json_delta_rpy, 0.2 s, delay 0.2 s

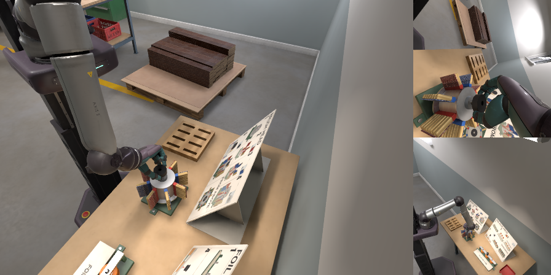R 486 44 1008, 36 30 -88, -61 79 2, 36, tips 15 20 124, 24 72 125, 6 71 125, -10 43 56, -22 42 51. Base. Camera 895 -205 1625, -46 54 -71, 74 67 3

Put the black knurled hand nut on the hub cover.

{"arm": {"position": {"x": -0.2, "y": 0.5, "z": -1.7}, "grip": 0.23}}
